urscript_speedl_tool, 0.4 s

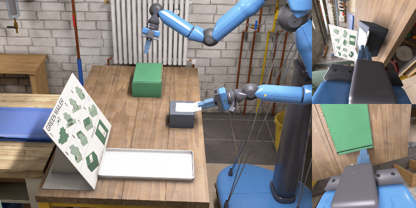R -53 859 2025, -25 92 -30, -97 -25 5, 0. L 203 920 1556, -94 34 5, 34 94 -2, 1. Base. Camera 1008, 0 51 86, 100 0 0

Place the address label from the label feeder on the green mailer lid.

speedl(in_tool([0.000, 0.000, 0.000, 0.00, 0.00, 0.00]), a=5) # right
rq_move(254) # right
speedl(in_tool([0.029, -0.154, -0.054, 0.22, 0.01, 0.00]), a=5) # left
rq_move(255) # left
set_base([0.000, 0.000, 0.000])
